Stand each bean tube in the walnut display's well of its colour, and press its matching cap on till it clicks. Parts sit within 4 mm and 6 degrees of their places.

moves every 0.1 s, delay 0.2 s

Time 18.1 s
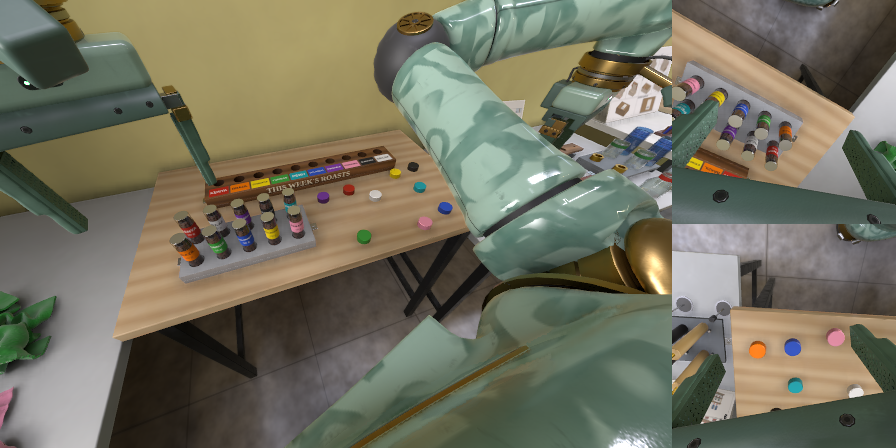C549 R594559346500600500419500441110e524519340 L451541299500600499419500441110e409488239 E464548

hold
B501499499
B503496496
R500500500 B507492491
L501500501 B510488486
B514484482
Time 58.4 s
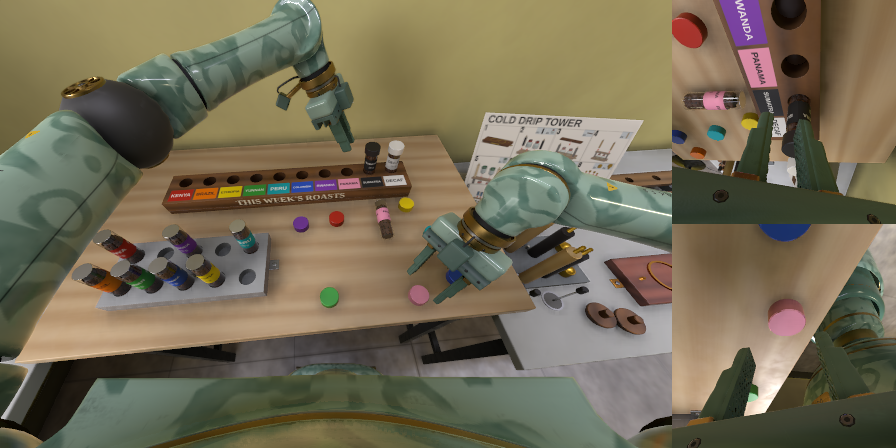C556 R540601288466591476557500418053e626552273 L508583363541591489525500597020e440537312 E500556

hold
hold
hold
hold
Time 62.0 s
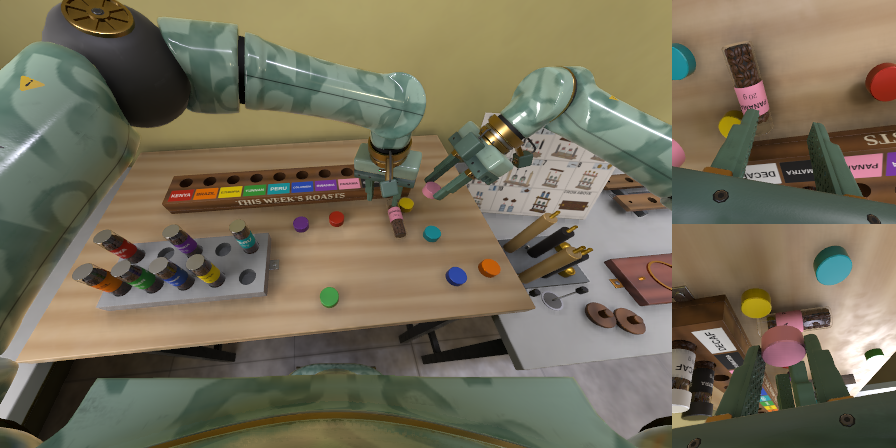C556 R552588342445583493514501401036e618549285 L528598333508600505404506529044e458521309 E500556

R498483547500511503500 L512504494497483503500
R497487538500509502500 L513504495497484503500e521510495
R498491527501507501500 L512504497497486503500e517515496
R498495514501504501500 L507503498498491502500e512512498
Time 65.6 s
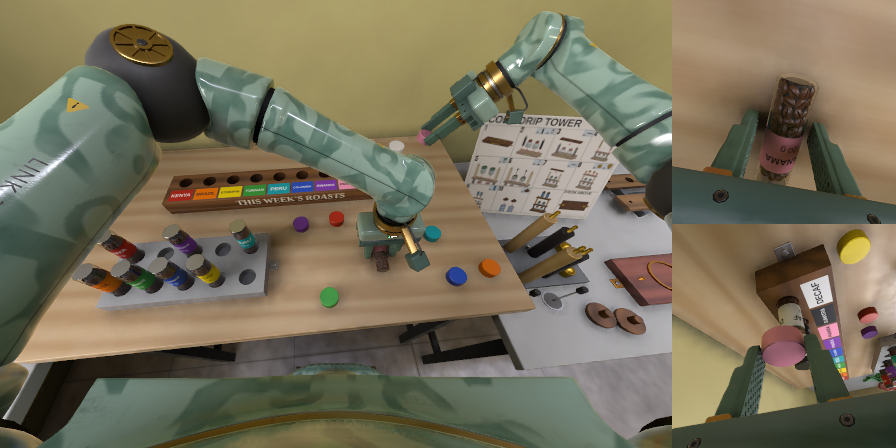C556 R551579368440580505493500400036e606546297 L524612309500600501400500493044e458526309 E500556

L500498504487500499500
L499497505484500499500
L499497505483500499500
L500498505483500499500
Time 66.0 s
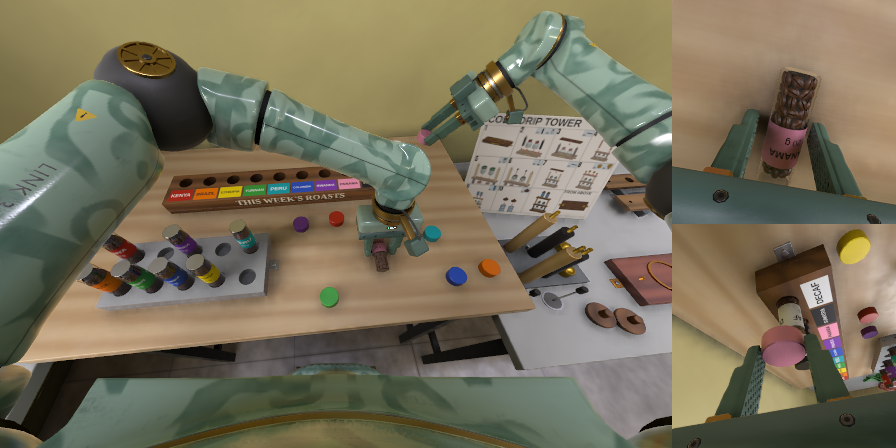C556 R551579368440580505493500400036e606546297 L524611310501599484400500493044e456531310 E500556

L500498505483500498500
L500498506483500498500
L500499506483500499500e510526496
L499500506484500499500e513529495
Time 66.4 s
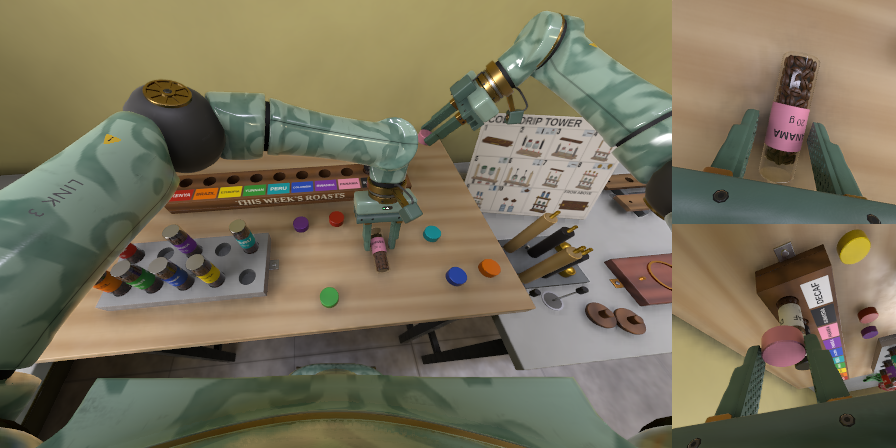C556 R551579368440580505493500400036e606546297 L524611313503592460400500493044e457539310 E500556

L499500505485500499500e515526493
L499500503490500499500
hold
hold
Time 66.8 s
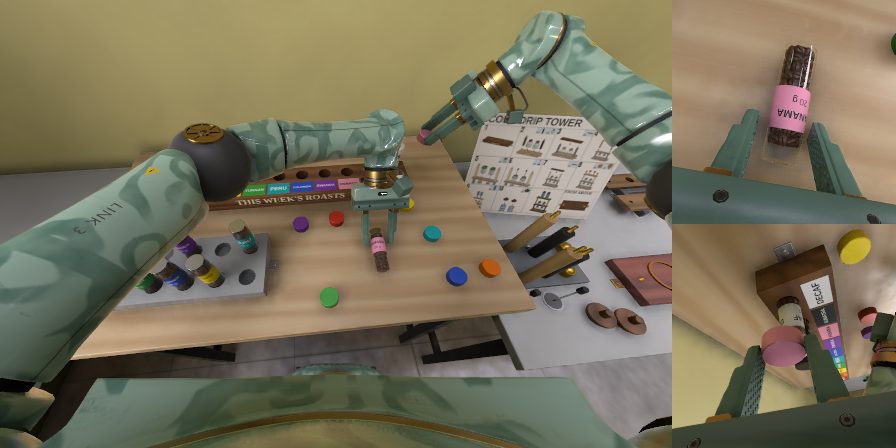C556 R551579368440580505493500400036e606546297 L524610315504581441400500493044e463549308 E500556

L500499499501500500476
hold
L500500500
hold
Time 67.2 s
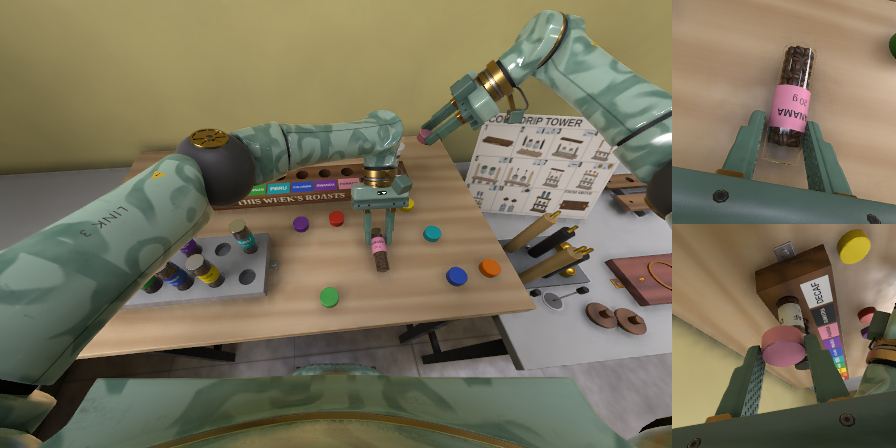C556 R551579368440580505493500400036e606546297 L524610315504581442400500493029e463549308 E500556

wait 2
L500494499
L500487499
L500480499e496495502
L499476500501500500500e494497502
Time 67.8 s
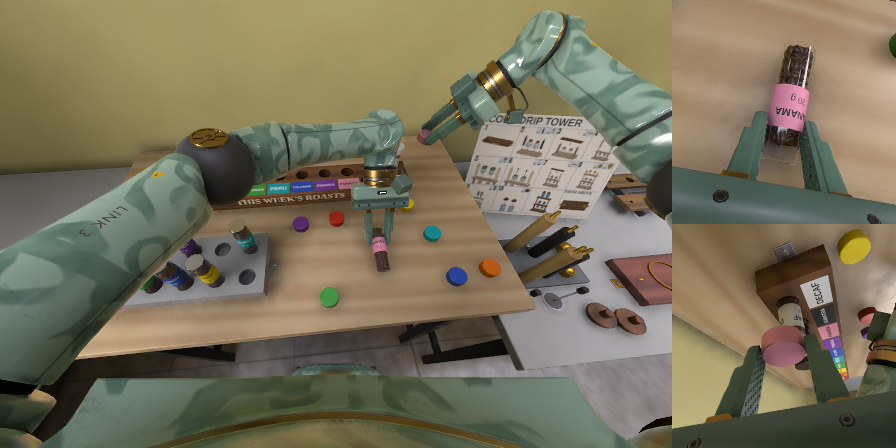C556 R551579368440580505493500400036e606546297 L524609315504581442400500493029e462547308 E500556

L497481506505503498500e490497502
L495487513510505496500e487495504
L493490517514506495500
L492490517516507494500
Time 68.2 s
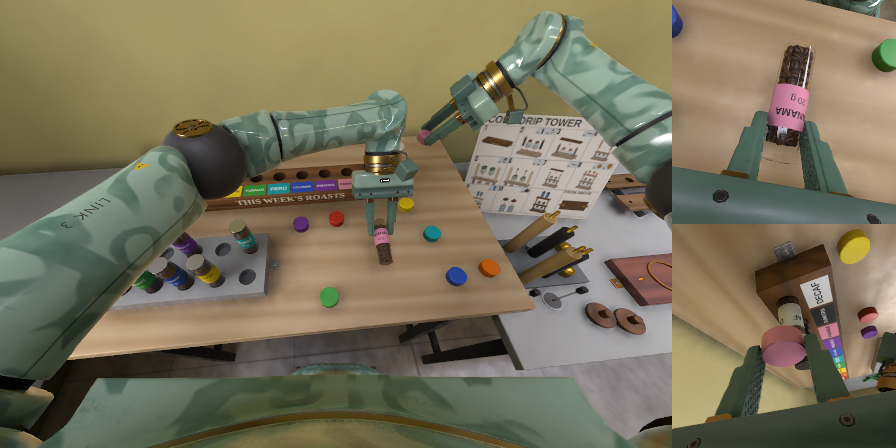C556 R551579368440580505493500400036e606546297 L523601317505584446400503496029e458546310 E500556

L493489518516508494500
L493489518516507494500
L493489518516507494500
L493489518516507494500
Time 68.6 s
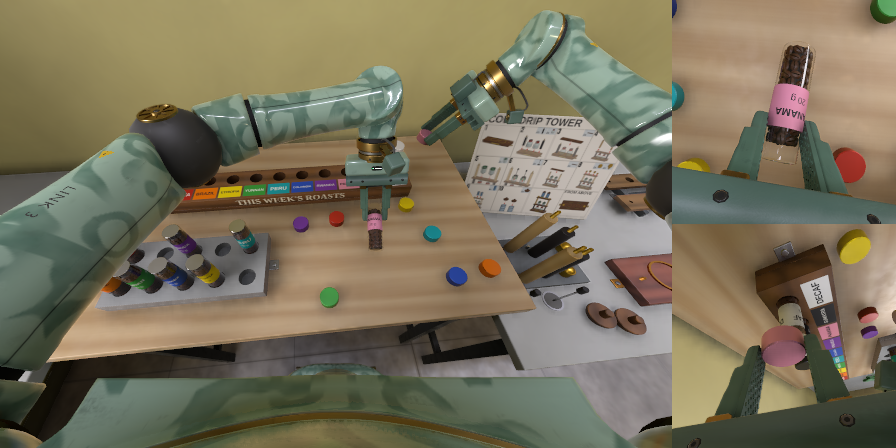C556 R551579368440580505493500400036e606546297 L521597325508594466401511507029e450542311 E500556

L494488518516507494500
L494488518516507495500
L494488518516507495500
L493488518516507494500
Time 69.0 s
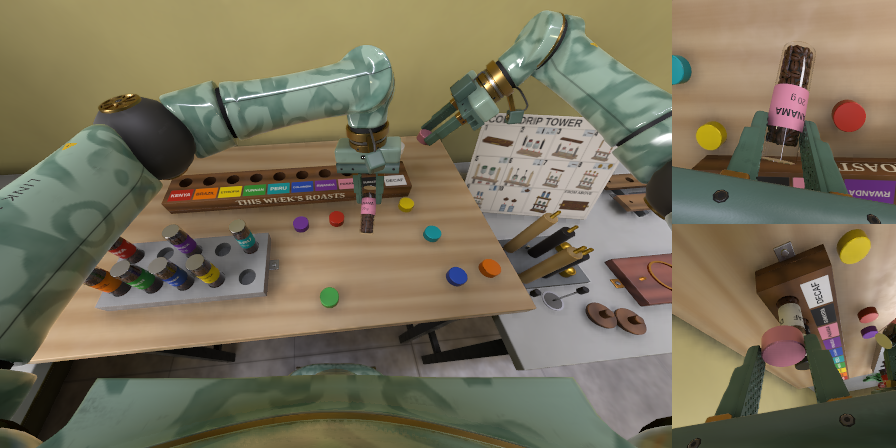C556 R551579368440580505493500400036e606546297 L518592333514598488404517521029e442541312 E500556

L493488518516508494500
L494488518515508494500
L495487518515507494500
L494487518516507494500
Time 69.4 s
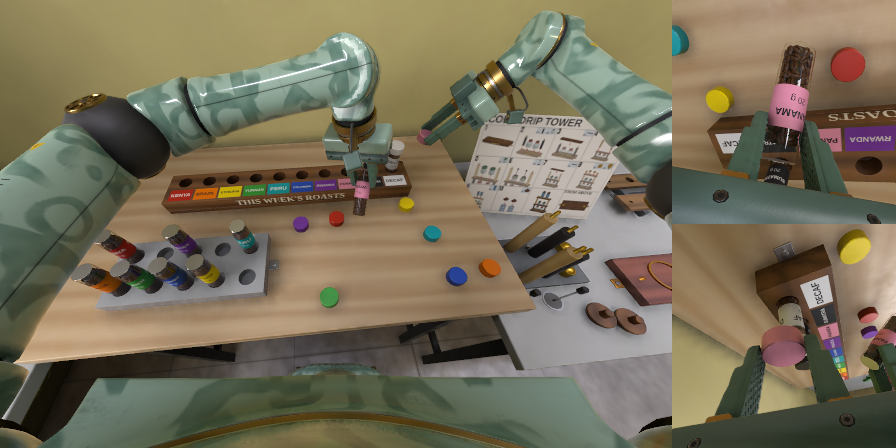C556 R551579368440580505493500400036e606546297 L515587341522597509408518536029e434542312 E500556

L494488518516507494500
L494491518516507494500
L494494517516507494500
L494495517516507494500
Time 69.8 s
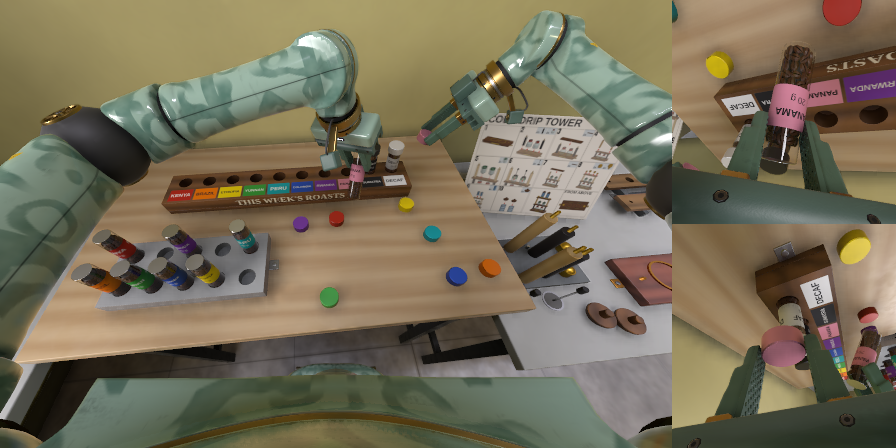C556 R551579368440580505493500400036e606546297 L513582349533590527414516549029e426545311 E500556

L494497517516507494500
L495497517517507494500
L495499517517507494500
L494499517516507494500
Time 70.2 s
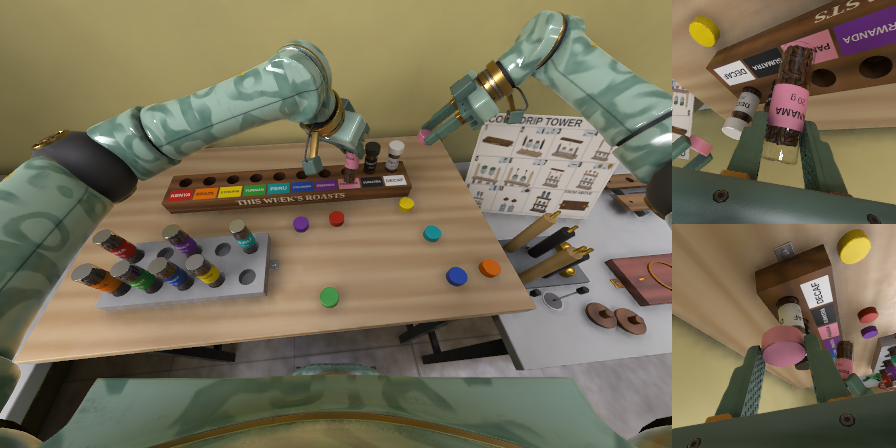C556 R551579368440580505493500400036e606546297 L510581356544579543421511561029e418553308 E500556

L494500516515507494500
L495500514514506494500
L497500508509504497500
hold
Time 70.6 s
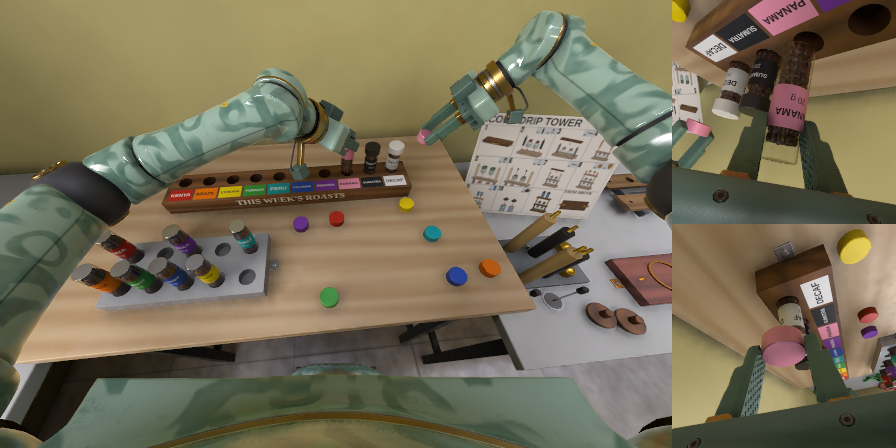C556 R551579368440580505493500400036e606546297 L508581364555563555429502570029e412561303 E500556

hold
hold
hold
L503505499500500499500
L505511498
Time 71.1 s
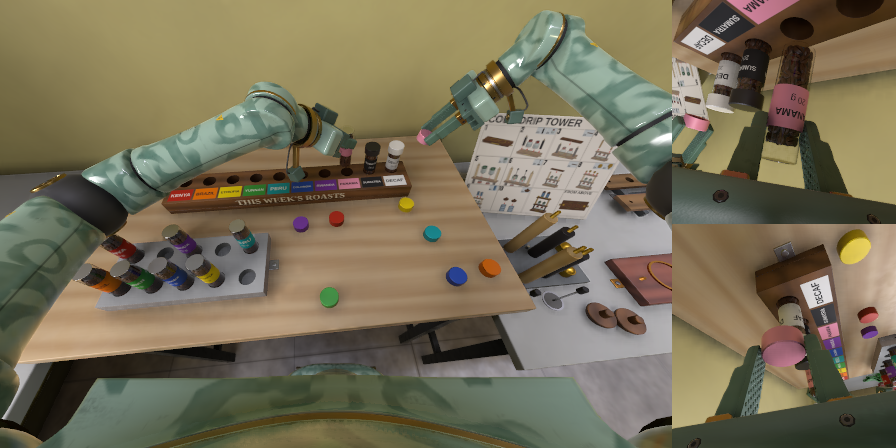C556 R551579368440580505493500400036e606546297 L507581365558559556430499572029e412562303 E500556

L504514498
L501515499
L499514500
L500512499
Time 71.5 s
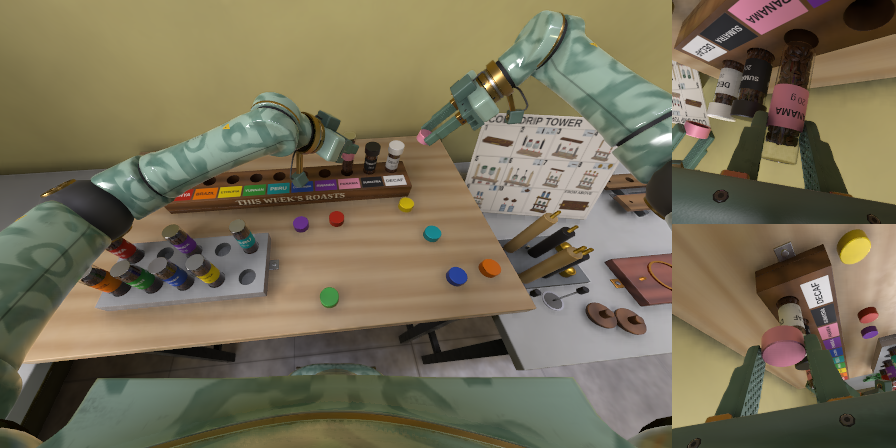C556 R551579368440580505493500400036e606546297 L509586365558559556430500572029e413565302 E500556

L500510499
L500509499
L500508500
L500507500
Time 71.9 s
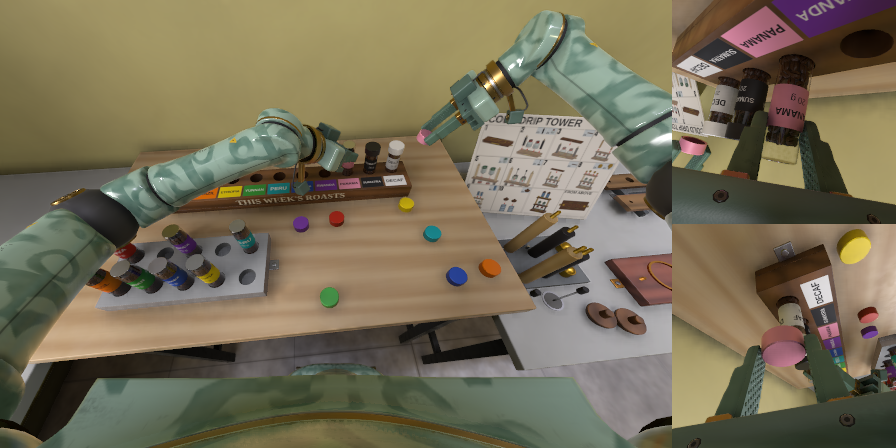C556 R551579368440580505493500400036e606546297 L509591365558559556430500572029e413568300 E500556

L500504499
hold
hold
hold
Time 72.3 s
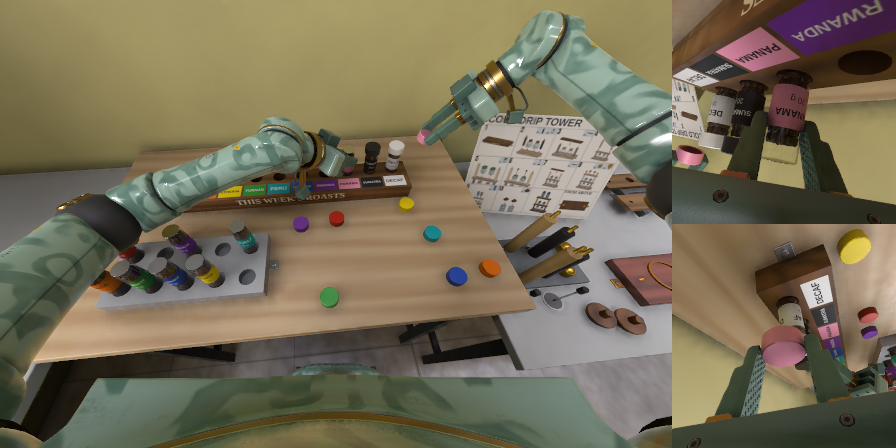C556 R551579368440580505493500400036e606546297 L509593365558558557430500572029e413569300 E500556

L499500500500500500520
hold
hold
hold
R497499499 L501493499
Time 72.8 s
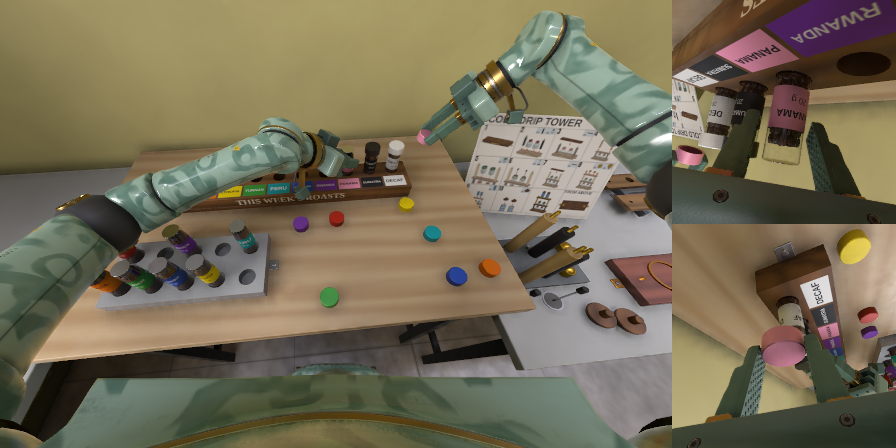C556 R551579368440580505493500400036e606546297 L509593365558559557430500572049e413569300 E500556

R491498499 L501484499
R483496498 L497475498500500501500
R475494497 L492469495499500502500
R468494496 L483471490498501502500
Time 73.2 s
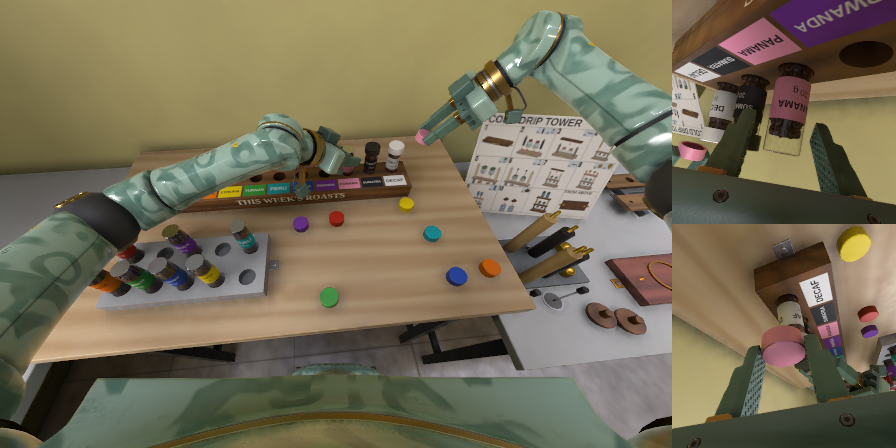C556 R549578368440580505493500400036e605546298 L509589365558559557430500572049e412566301 E500556

R463496496 L472482484496502504500
R461497496 L462493478495502506500
R461498496 L456499474494502507500
R462499495 L453501473493502507500
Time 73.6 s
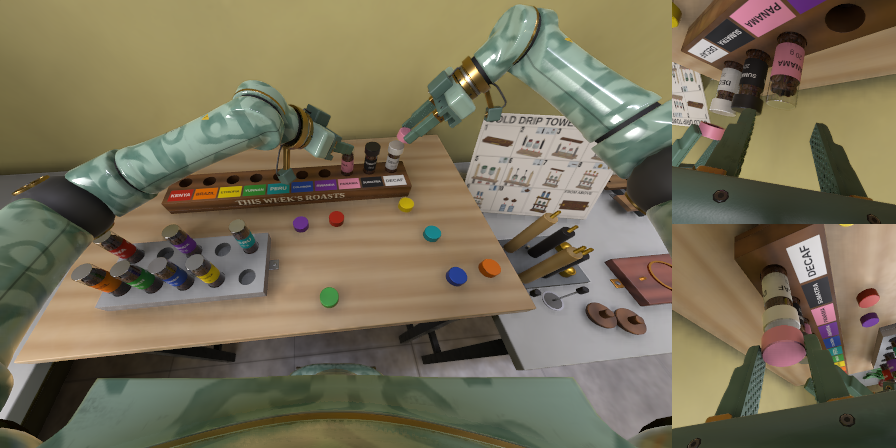C556 R535577367440580505493500400036e599546301 L500580360556563553431499573049e403558299 E500556

R462500495 L452501472493503507500
R463501496 L452501471493503508500
R466502496 L452501471493503508500
R473504497 L453502470494502508500
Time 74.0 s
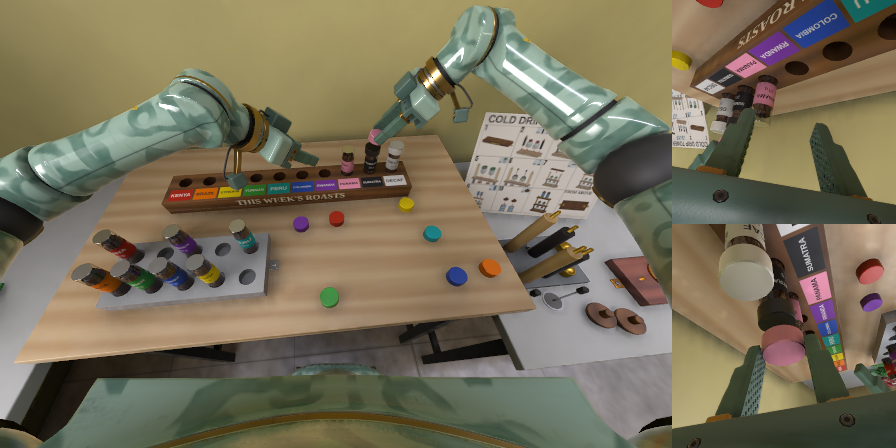C556 R519577365440580504493500400035e592548305 L480580349551573546434499575049e387552290 E500556

R481505498 L453502469494502508500
R489504498 L453501469493502507500
R495501499 L454501468493503507500
R499499499 L455501467493503508500
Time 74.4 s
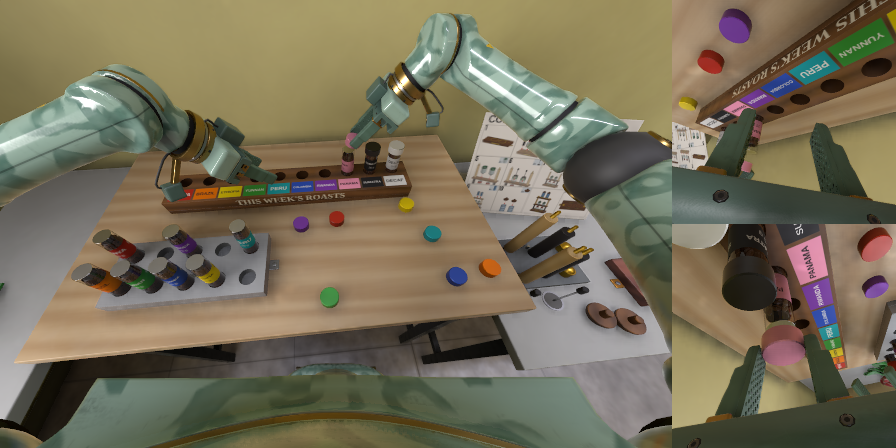C556 R508579364440580504493500400035e587549307 L460580336543582538436498577049e374546276 E500556

L456501466493502508500
L457501464493502508500
L460501462493503507500
L467502465494502506500
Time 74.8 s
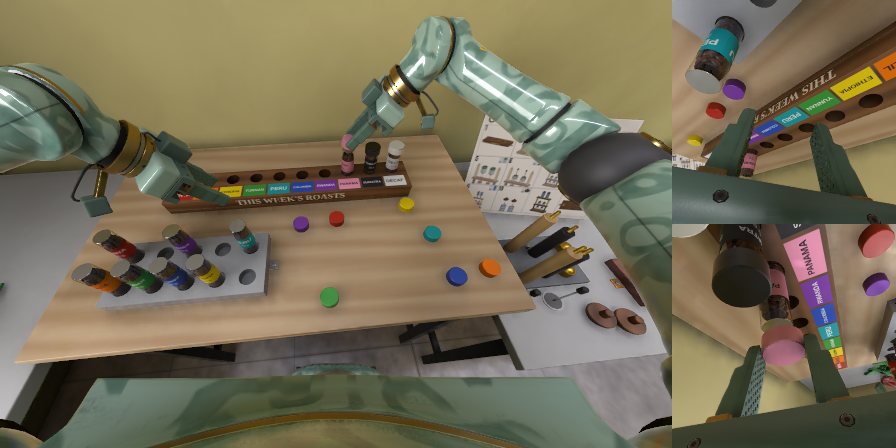C556 R507579364440580505493500400035e586549307 L441580323535589528439499579049e365540259 E500556

L477503471495501505500
L487503481497501504500
L495502491498501502500
hold
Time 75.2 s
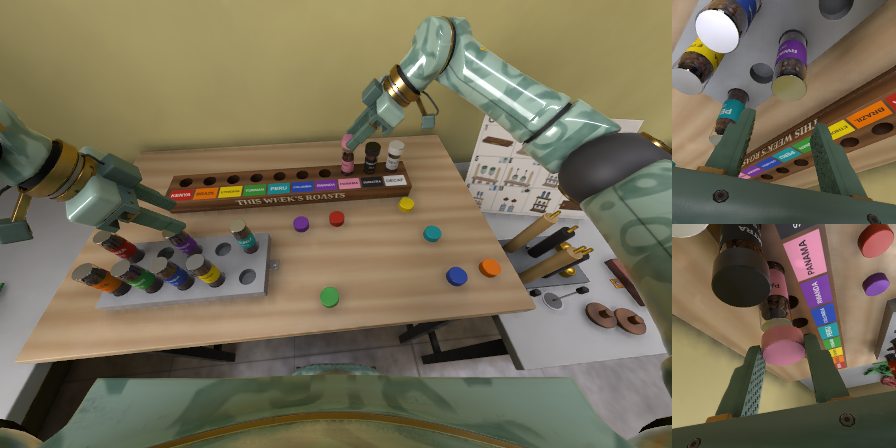C556 R507579364440580505493500400035e586549307 L429581310529593521441500581049e362536246 E500556

hold
hold
R501505501 L498510500
R502511502 L497520501
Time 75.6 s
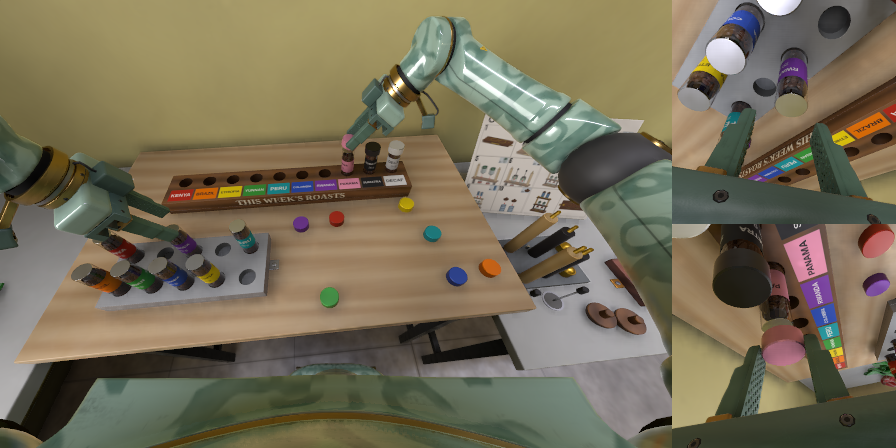C556 R507579364440580505493500400035e586549307 L428581308528594520442500581049e362536246 E500556

R499510502 L497525501
R495505501500500499500 L499524500
R495502500500500494500 L500519499
R498503499499500488500 L500512499500500500472
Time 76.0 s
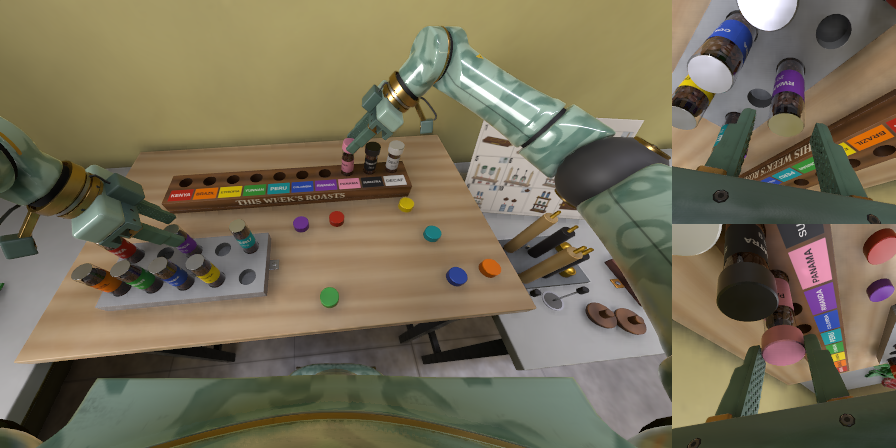C556 R507582365440580504493500400035e585550307 L427590309528594520442500581049e362537245 E500556

R501506499499501486500
R501508500499501487500
R501505500499500491500
hold
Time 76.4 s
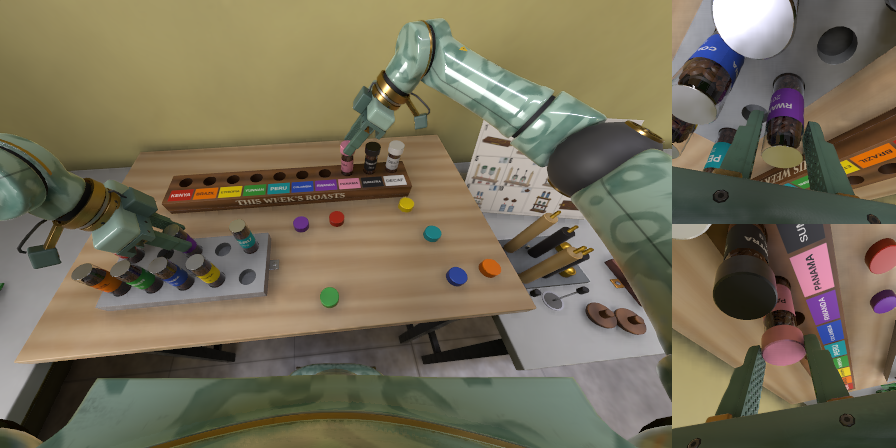C556 R507584365453588504492500400035e580545309 L427594309528594519442500581029e362538245 E500556

R501501499 L500500500
hold
hold
hold
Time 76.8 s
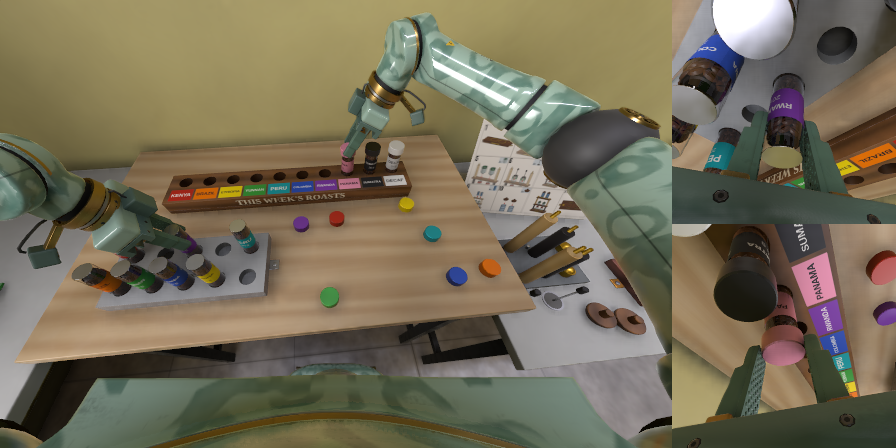C556 R507585365458591503492500400035e579544310 L427594309528594520442500581029e362538245 E500556

R500501500500500500513
hold
hold
hold
R499494499
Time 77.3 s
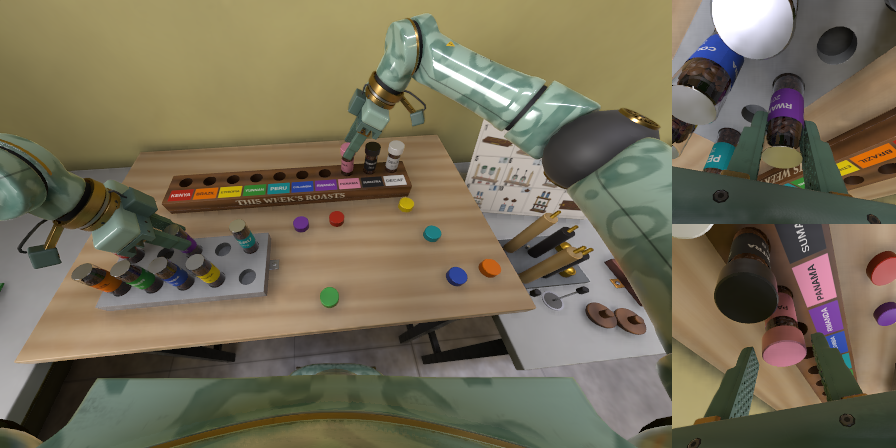C556 R507585365458591503492500400048e578544310 L427594309528594519442500581029e362538245 E500556

R497486499
R496484499500500500464
R498491499
hold
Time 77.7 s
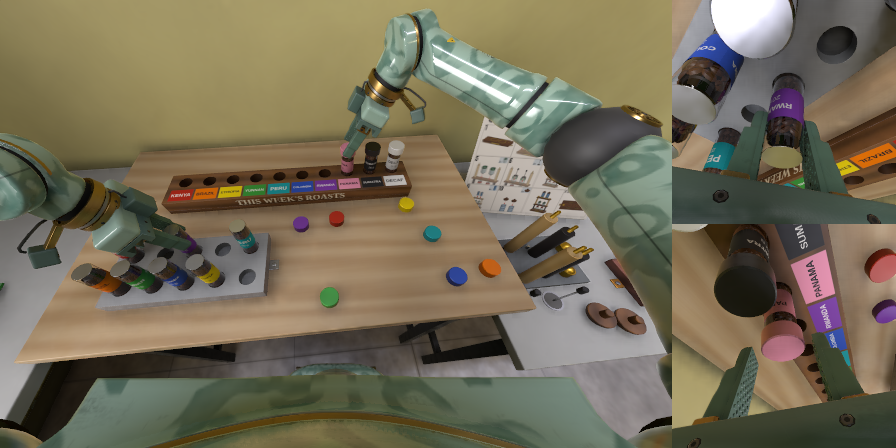C556 R506582365458591503492500400048e578542310 L427594309528594520442500581029e362538245 E500556

hold
R500501500
R500504500
R500508499
